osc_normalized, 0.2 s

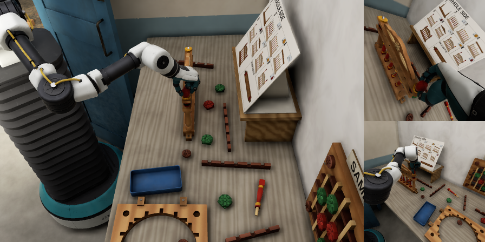R 460 -541 242, -1 -1 -100, 100 -5 -1, 24, tips 14 26 124, 25 66 126, 6 64 125, -10 40 59, -21 39 54. Base. Camera 12 -1303 1024, 33 60 -73, 84 -54 -6

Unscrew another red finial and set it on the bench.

[-0.001, -0.003, 0.000, 0.003, 0.003, 0.421, 0.80, 0.000, 0.000, 0.000, 0.000, 0.000, 0.000, 0.000, 0.000, 0.000, 0.000, 0.000, 0.000, -0.003, 0.007, -0.007, 0.000, 0.000, 0.000]
